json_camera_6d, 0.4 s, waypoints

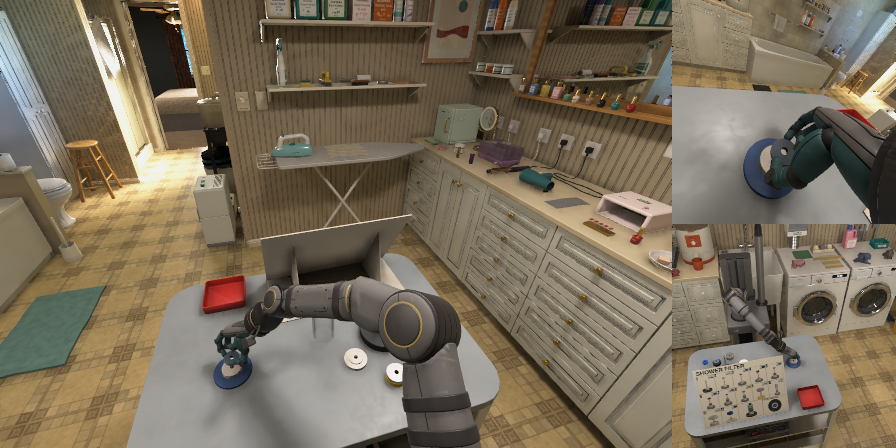R -245 316 694, -20 96 18, -86 -26 44, 16, tips 14 19 90, 14 59 91, 5 37 56. Base. Camera 1537, 0 -86 -51
{"arm": {"position": [-0.245, 0.316, 0.694], "rotation": [-0.467, 0.069, -0.882, -0.862, -0.259, 0.436], "gripper": 0.016, "thumb": [0.014, 0.019, 0.090], "index": [0.014, 0.059, 0.091], "middle": [0.005, 0.037, 0.056]}, "base": [0.000, 0.000, 0.000]}

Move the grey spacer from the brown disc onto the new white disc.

{"arm": {"position": [-0.246, 0.321, 0.697], "rotation": [-0.467, 0.070, -0.882, -0.862, -0.262, 0.435], "gripper": 0.013, "thumb": [0.014, 0.021, 0.089], "index": [0.014, 0.055, 0.090], "middle": [0.005, 0.037, 0.056]}, "base": [0.000, 0.000, 0.000]}
